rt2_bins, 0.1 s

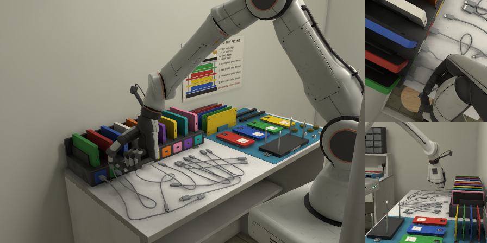R 603 353 89, 7 87 -48, 6 -49 -87, 0, tips 23 51 159, 28 69 151, 9 64 87, -14 62 78, -32 60 71. Base. Camera -317 684 572, 79 -51 -34, -55 -84 -2

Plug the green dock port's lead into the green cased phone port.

0 126 123 125 115 126 127 255 128 128 128 128 128 128 128 128 128 128 128 128 128 128 128 128 128 128
